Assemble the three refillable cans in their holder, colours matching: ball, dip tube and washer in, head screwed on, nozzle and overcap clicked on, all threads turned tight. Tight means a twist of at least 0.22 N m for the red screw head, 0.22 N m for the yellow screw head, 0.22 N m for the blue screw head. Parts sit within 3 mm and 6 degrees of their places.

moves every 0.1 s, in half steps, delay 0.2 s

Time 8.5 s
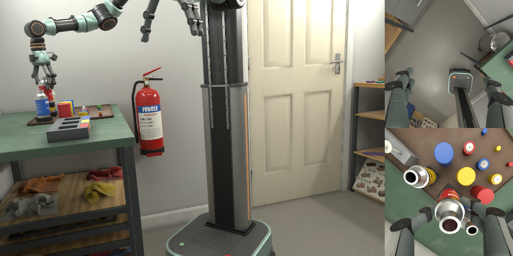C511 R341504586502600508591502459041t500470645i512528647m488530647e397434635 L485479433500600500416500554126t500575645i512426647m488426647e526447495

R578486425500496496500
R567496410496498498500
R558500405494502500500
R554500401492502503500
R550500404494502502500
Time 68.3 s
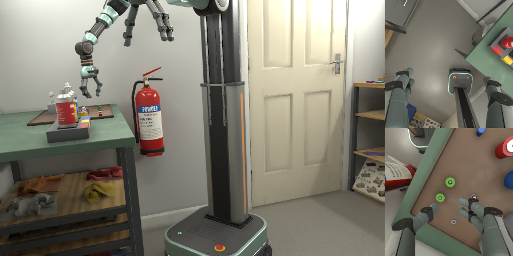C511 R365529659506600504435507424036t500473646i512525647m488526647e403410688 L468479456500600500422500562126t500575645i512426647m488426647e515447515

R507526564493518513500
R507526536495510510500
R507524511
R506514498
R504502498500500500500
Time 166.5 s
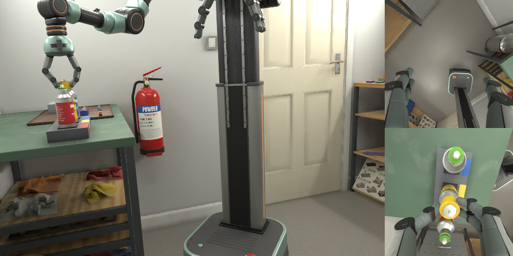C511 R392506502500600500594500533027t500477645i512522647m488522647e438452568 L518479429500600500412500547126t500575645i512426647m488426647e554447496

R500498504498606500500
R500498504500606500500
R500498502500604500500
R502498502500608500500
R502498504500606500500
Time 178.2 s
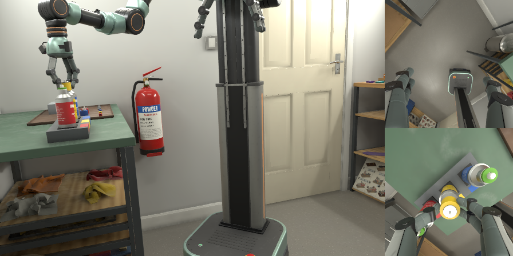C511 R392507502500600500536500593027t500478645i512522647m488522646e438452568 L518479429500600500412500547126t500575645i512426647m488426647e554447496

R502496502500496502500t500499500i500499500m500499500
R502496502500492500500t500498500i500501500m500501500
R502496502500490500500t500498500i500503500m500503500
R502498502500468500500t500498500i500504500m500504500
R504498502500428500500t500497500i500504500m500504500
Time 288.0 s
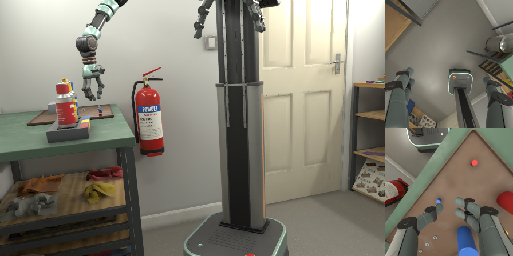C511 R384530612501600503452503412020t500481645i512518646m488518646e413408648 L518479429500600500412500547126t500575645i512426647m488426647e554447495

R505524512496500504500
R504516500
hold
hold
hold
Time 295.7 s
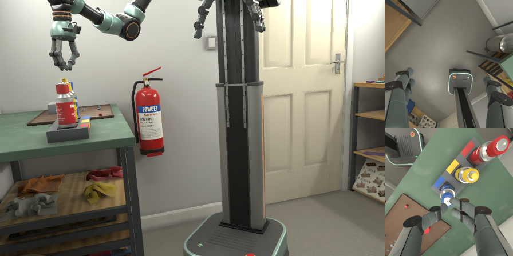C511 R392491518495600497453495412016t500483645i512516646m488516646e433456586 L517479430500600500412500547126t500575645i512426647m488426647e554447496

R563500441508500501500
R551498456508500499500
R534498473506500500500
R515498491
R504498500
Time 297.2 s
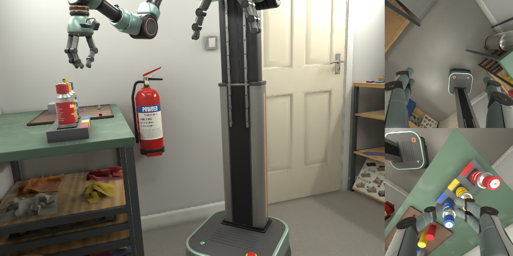C511 R408491515494600504449500414022t500480645i512519647m488519646e453457580 L515480436500600500414500551126t500575645i512426647m488426647e555448502

B456509463
B452510460
B448511456
B443513451
B441514449
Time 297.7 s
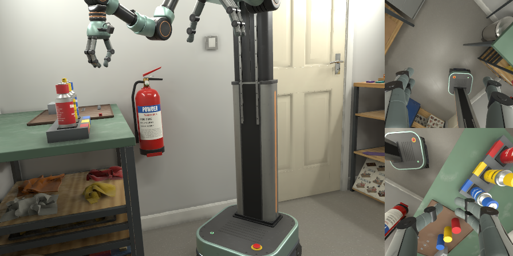C511 R416491556495600505436500423022t500480645i512519647m488519646e469457611 L510480461500600500423500564126t500575645i512426647m488426647e559447519

B436515446
B435515445
B432515442
B432515441
B429517439
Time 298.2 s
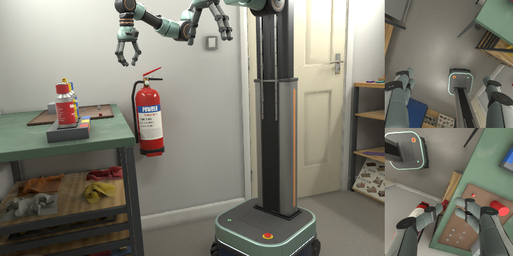C511 R434491602496600505423500436022t500480645i512519647m488519646e500457650 L509479491500600500436500577126t500575645i512426647m488426647e569447541

B428517439
B429516440
B429516439
B431516441
B431516441
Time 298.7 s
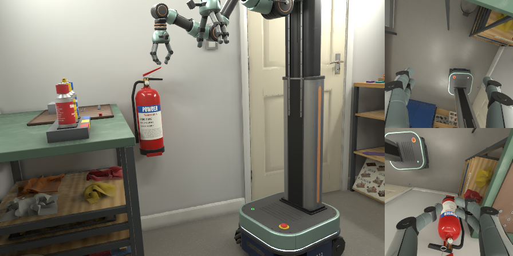C511 R468491653497600506411500455022t500480645i512519647m488519646e543457685 L516479528500600500455500589126t500575645i512426647m488426647e585447564

B435515444
B437514446
B439514448
B442513451
B448512456
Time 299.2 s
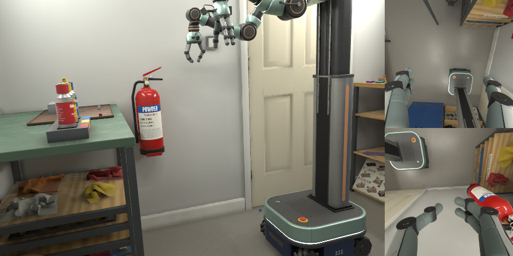C511 R513491696499600507403500477022t500480645i512519647m488519646e588457708 L531480564500600500477500597126t500575645i512426647m488426647e604447580

B450510458
B455509462
B461508467
B466507471
B472506476
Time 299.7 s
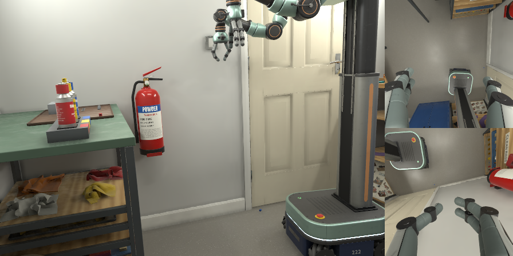C511 R548491718499600507400500492022t500480645i512519647m488519646e623457718 L545479584500600500492500600126t500575645i512426647m488426647e620447589

B478504481
B484503486
B490502492
hold
hold
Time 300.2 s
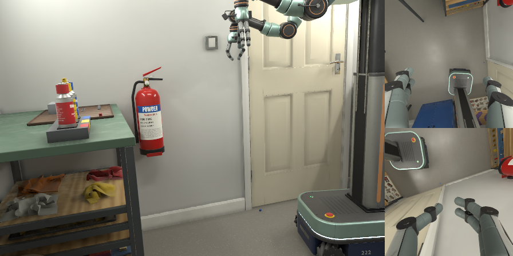C511 R563491725500600507400500499022t500480645i512519647m488519646e639457720 L552479592500600500499500600126t500575645i512426647m488426647e627447592

hold
hold
hold
hold
R504498500 L506498500
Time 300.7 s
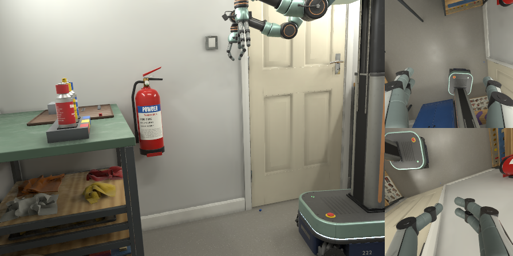C511 R563491725500600507400500499022t500480645i512519647m488519646e639457720 L552480592500600500499500600126t500575645i512426647m488426647e627447592

R502504500e496502498 L502504500e496502500
R500510500e496510498 L500512500e496510500
R500518500e496518498 L500518500e496516500
R502524500e496524498 L502524500e496524500
R504528500e496530498 L504528500e496530500
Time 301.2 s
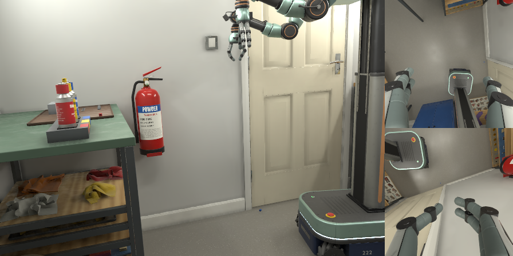C511 R563493725500600507400500499022t500480645i512519647m488519646e639460720 L552482592500600500499500600126t500575645i512426647m488426647e627450592

R504534500e496536498 L504534500e496534500
R502540500e496540498 L504542500e498538500
R502546500e498540498 L502546500e498540500
R502548498e500540498 L502548500e498540500
R502546498e498540498 L502546500e498540500
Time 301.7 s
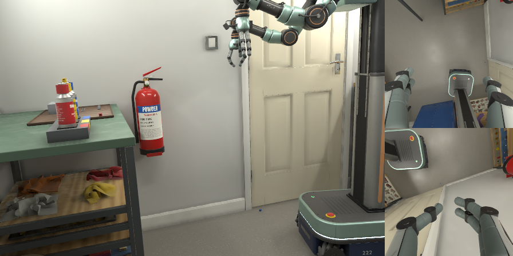C511 R563503725500600507400500499022t500480645i512519647m488519646e639470720 L552492592500600500499500600126t500575645i512426647m488426647e628460592

R502540500e496540500 L504540500e498538500
R504538500e498538500 L504538500e498538500
R504536500e496538500 L504536500e496536500
R502538500e496538500 L502536500e496536500
R500538500e496538500 L502538500e496536500
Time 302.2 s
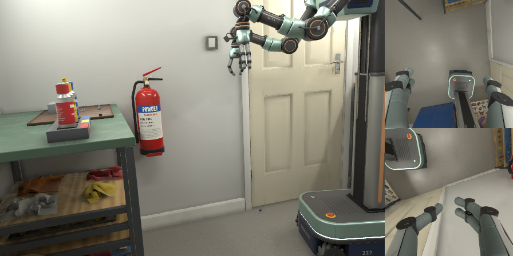C511 R563517725500600507400500499022t500480645i512519647m488519646e640481720 L552505592500600500499500600126t500575645i512426647m488426647e628472592

R502538500e496538500 L502540500e496538500
R502538500e496538500 L502538500e496538500
R502538500e496540500 L502538500e496538500
R504540500e498540500 L502540500e498540500
R502538500e498538500 L502538500e498538500
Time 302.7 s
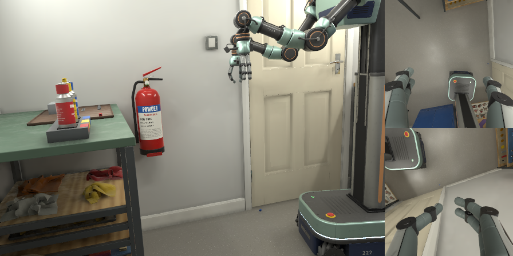C511 R563527725500600507400500499022t500480645i512519647m488519646e640492720 L552515592500600500499500600126t500575645i512426647m488426647e628483593

R502538500e496538500 L502538500e498538498
R502538500e496540500 L504538500e496540498
R502540500e498542500 L502540498e498540498
R502538500e496540500 L502540498e498538498
R502538500e496540500 L502538500e498538500
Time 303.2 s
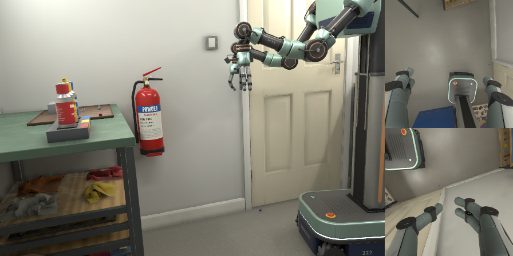C511 R563538725500600507400500499022t500480645i512519647m488519646e640504720 L552526592500600500499500600126t500575645i512426647m488426647e628494592

R502542500e498540498 L504540500e498540500
R502540500e498540498 L502540500e498538500
R504538500e498540498 L502538500e498538500
R502536500e496540500 L502538500e496538500
R502540500e498540498 L502540500e498540500
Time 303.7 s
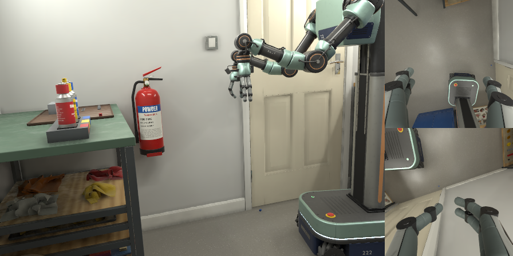C511 R563549725500600507400500499022t500480645i512519647m488519646e640515720 L552538592500600500499500600126t500575645i512426647m488426647e628505592

R502538500e496538498 L502538500e498538500
R502540500e498540498 L502540500e498538500
R502536500e496538498 L502536500e498538500
R502538500e498540498 L502538500e498538500
R502540500e498540498 L502540500e498540500
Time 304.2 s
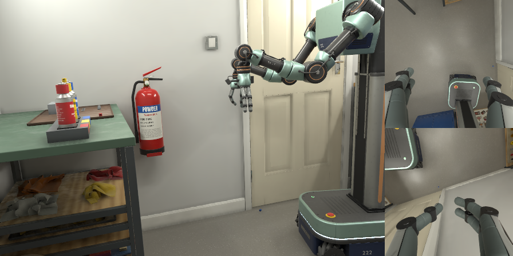C511 R563562725500600507400500499022t500480645i512519647m488519646e639526720 L552550592500600500499500600126t500575645i512426647m488426647e628516592

R502540500e498540498 L502540500e498540500
R502540500e498540498 L502540500e498540500
R502540500e498540498 L502540500e498540500
R502540500e498540498 L502540500e498540500
R502538500e498540498 L502538500e498538500
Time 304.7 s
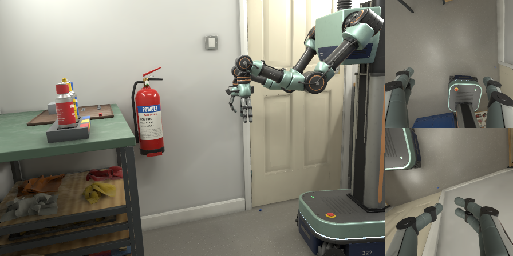C511 R563572725500600507400500499022t500480645i512519647m488519646e639538720 L552560592500600500499500600126t500575645i512426647m488426647e628528592

R502538500e498540498 L502538500e498540500
R502538500e498540498 L502538500e498540500
R502538500e496540498 L502538500e498540500
R502536500e496538498 L502536500e498538500
R502532500e496538500 L502532500e496536500
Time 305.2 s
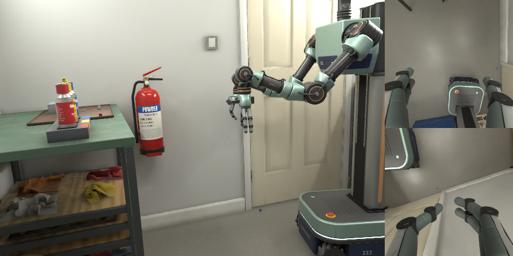C511 R563583725500600507400500499022t500480645i512519647m488519646e639549720 L552572592500600500499500600126t500575645i512426647m488426647e628539592

R502524500e494534500 L502524500e496532500
R502518500e496524498 L502516500e496522500
R500510500e496512498 L502510500e498512500
R502504500
L502502500
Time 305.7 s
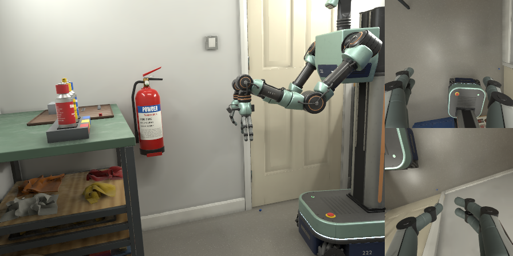C511 R563591725500600507400500499022t500480645i512519647m488519646e639557720 L552579592500600500499500600126t500575645i512426647m488426647e627547592

R502500500
hold
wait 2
R502502500 L502500500
R502506500e498506498 L502506500e498506500
R502512500e498514498 L502514500e498514500
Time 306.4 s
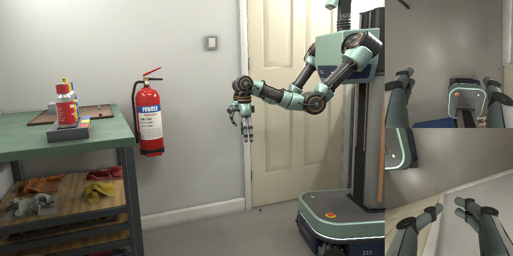C511 R563591725500600507400500499022t500480645i512519647m488519646e639557720 L552579592500600500499500600126t500575645i512426647m488426647e627547593

R502518498e496520498 L502520500e498520500
R500524498e498526498 L502524500e498524500
R502532500e498532500 L502530500e498532500
R502538500e498538500 L502536500e498536500
R502542500e498540500 L502542500e498540500
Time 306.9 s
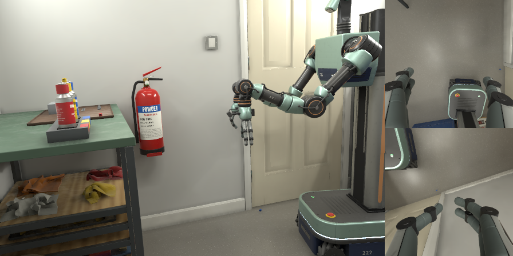C511 R563598725500600507400500499022t500480645i512519647m488519646e639563720 L552586592500600500499500600126t500575645i512426647m488426647e627554593

R502548500e500542500 L502548500e500542500
R502548500e500542500 L502548498e500540500
R502544500e500540500 L502544498e500540500
R500538500e498538500 L502538500e498538500
R502538500e498538500 L502538500e498538500
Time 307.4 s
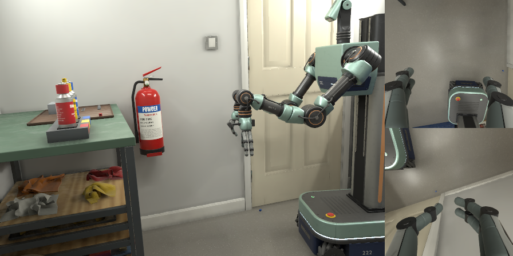C511 R563609725500600507400500499022t500480645i512519647m488519646e639575720 L552598592500600500499500600126t500575645i512426647m488426647e628565592

R502538500e498540500 L502538500e498538500
R502534500e496538500 L502536500e498538500
R500536500e496538500 L502536500e498538500
R500540500e498538500 L500540500e498538500
R502540500e498540500 L500540500e498538500
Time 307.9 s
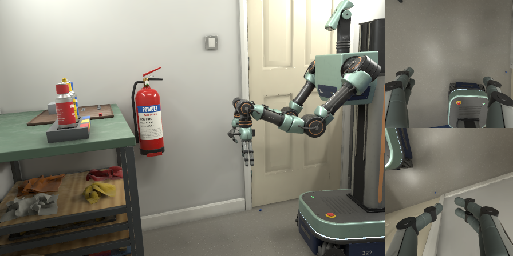C511 R563620725500600507400500499022t500480645i512519647m488519646e639586720 L552609592500600500499500600126t500575645i512426647m488426647e628576592

R502536500e498540500 L502536500e498538500
R502538500e498540500 L502538500e498540500
R502538500e498540500 L502540500e498540500
R502538500e498540500 L502538500e498540500
R500540500e498540500 L502540500e498540500
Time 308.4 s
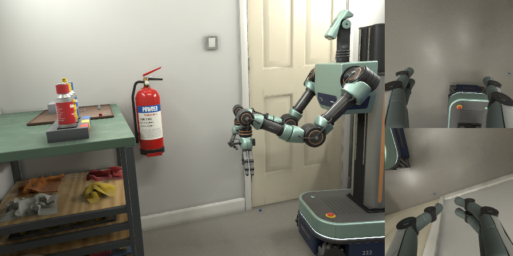C511 R563631725500600507400500499022t500480645i512519647m488519646e639597720 L552620592500600500499500600126t500575645i512426647m488426647e628587592

R500540500e498540500 L502540500e498540500
R502538500e498540500 L502538500e498538500
R502538500e498540500 L500536500e498538500
R502542500e498542500 L500542500e498540500
R500540500e498540500 L502542500e498540500
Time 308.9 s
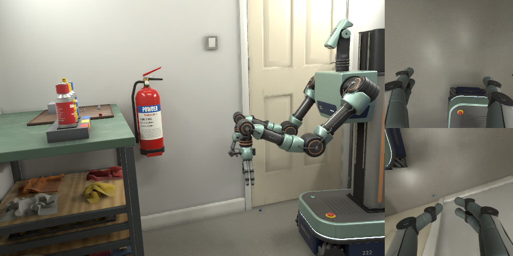C511 R563643725500600507400500499022t500480645i512519647m488519646e639608720 L552631592500600500499500600126t500575645i512426647m488426647e628598592

R500538500e498540500 L502540500e500540500
R502534500e498538500 L502534500e498538500
R502538500e500540500 L502538500e498538500
R502540500e498540500 L502540500e498540500
R500538500e498540500 L500538500e498538500
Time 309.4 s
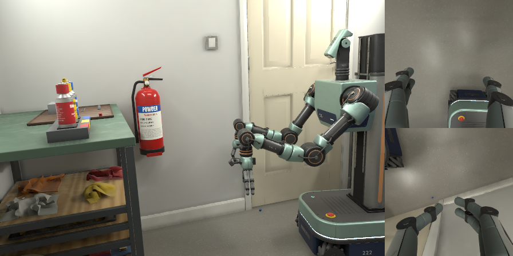C511 R563654725500600507400500499022t500480645i512519647m488519646e639619720 L552642592500600500499500600126t500575645i512426647m488426647e628610592

R500538500e498540500 L500536500e498538500
R502540500e498540500 L502538500e498540500
R502540500e500540500 L502540500e500540500
R502538500e498540500 L502540500e498540500
R500538500e498540500 L500538500e498540500
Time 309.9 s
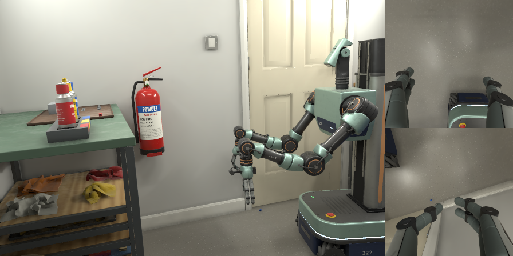C511 R563666725500600507400500499022t500480645i512519647m488519646e639630720 L552654592500600500499500600126t500575645i512426647m488426647e628621592

R500538500e498540500 L500538500e498540500
R502540500e498540500 L502540500e498540500
R502538500e498540500 L502538500e500540500
R500538500e498540500 L500538500e498540500
R500538500e498540500 L500540500e498540500
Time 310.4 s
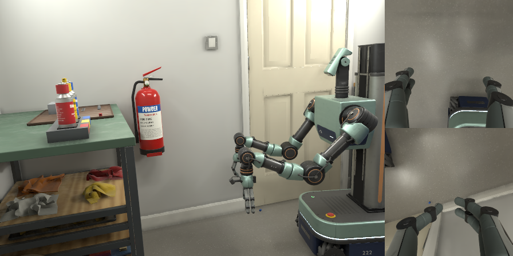C511 R563676725500600507400500499022t500480645i512519647m488519646e639642720 L552665592500600500499500600126t500575645i512426647m488426647e628632592

R500540500e500540500 L502540500e500540500
R502536500e498540500 L502536500e498538500
R502532500e498540500 L502532500e496538500
R500524500e496536500 L500524500e496534500
R500518500e496526500 L500516500e496524500
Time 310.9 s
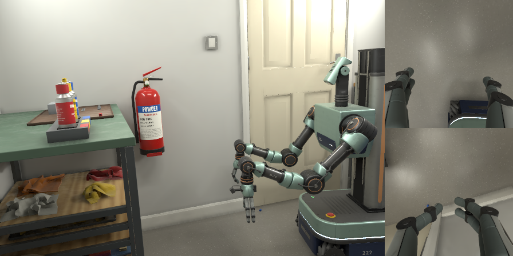C511 R563687725500600507400500499022t500480645i512519647m488519646e639653720 L552676592500600500499500600126t500575645i512426647m488426647e627643592

R502512500e498514500 L500510500e498514500
R502506500 L500506500
hold
R500500500
hold
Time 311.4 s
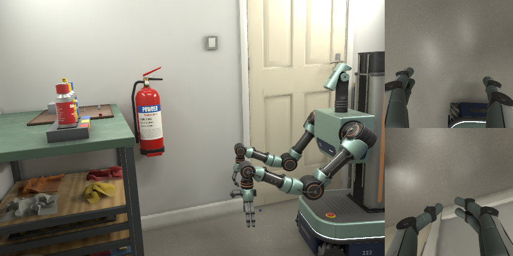C511 R563691725500600507400500499022t500480645i512519647m488519646e639657720 L552679592500600500499500600126t500575645i512426647m488426647e627647592

hold
R502502500
R511516509500504500500
R522536520502510502500
R533556533504516502500
R539570541504518500500
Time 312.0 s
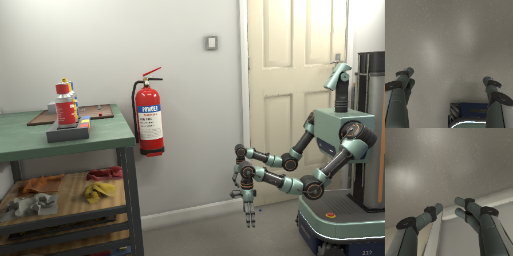C511 R566695727500600508400500502022t500480645i512519647m488519646e642658722 L552679592500600500499500600126t500575645i512426647m488426647e627647592

R546578546504520498500
R548574546506520500500
R550576546506522498500
R550576546506522498500
R548574546506522498500
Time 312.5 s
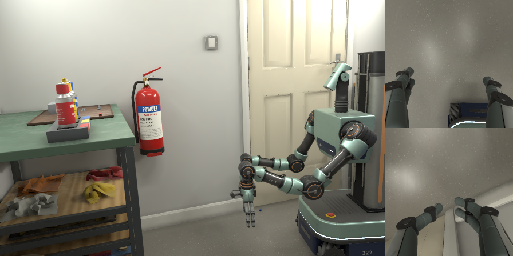C511 R579717740504599512403501523022t500480645i512519647m488519646e655663730 L552679592500600500499500600126t500575645i512426647m488426647e627647592

R550574544506522500500
R548574544506522500500
R548574544506520500500
R546568544506520500500
R543560539504518500500
